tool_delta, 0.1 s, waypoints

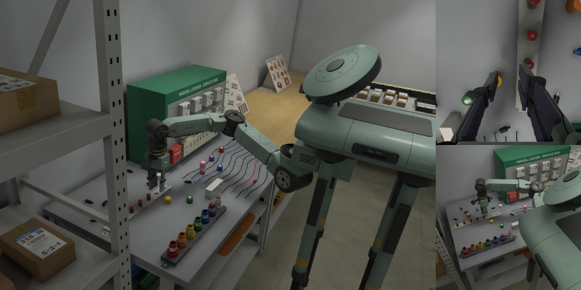R -185 765 1170, 1 100 -1, -87 1 49, 31. Base. Camera 857, 3 43 90, 100 -8 0

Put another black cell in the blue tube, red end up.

R508539517499500499500 B500500500
